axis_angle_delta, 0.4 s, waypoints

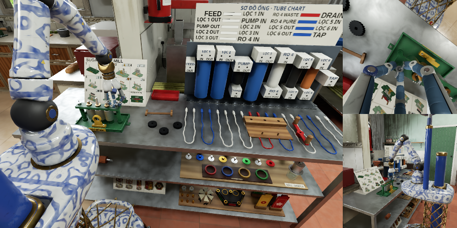R 431 -68 138, -3 -4 -100, -4 100 -4, 16, tips 0 -17 147, 14 8 147, -12 8 147. Base. Camera -315 -447 649, 80 9 -59, 11 -99 0

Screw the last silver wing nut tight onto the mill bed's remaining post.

position: -0.9 -0.4 0.4; rotation: 0.61 -0.79 -0.01 1.9; gripper: 4.3; thumb: 0.0 -1.2 -0.1; index: 1.4 0.8 -0.1; middle: -1.6 0.8 -0.1
base: 0.0 0.0 0.0
